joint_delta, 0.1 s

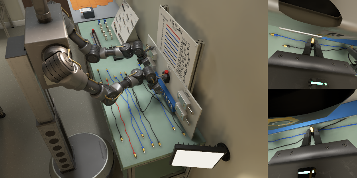R joints 28 -11 -23 65 25 -72 -1, 638 -77 68, 40 1 -92, 1 -100 0, 12. L joints 27 -2 -22 81 5 -85 17, 636 129 124, 41 0 -91, 1 -100 0, 12. Torso joints 940. Base. Camera 146 -1047 1177, 22 67 -71, 95 -31 0

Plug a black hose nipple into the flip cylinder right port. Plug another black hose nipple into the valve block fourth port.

R504500501491497514501488 L504501498493502511502488
